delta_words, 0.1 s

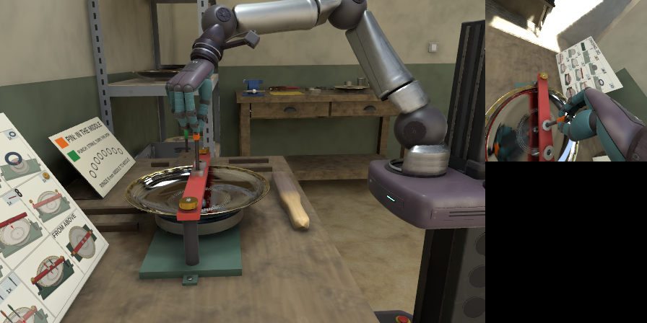R -98 129 708, 0 100 0, -53 0 -85, 5, tips 15 34 125, 24 55 126, 6 53 125, -10 42 60, -21 40 55. Base. Camera 1147, 0 28 96, 100 1 0

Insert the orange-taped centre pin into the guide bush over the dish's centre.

R left 1 down 31 near 1 close 5t499504499i499498499m500497499r500500500l500500499 B500500500
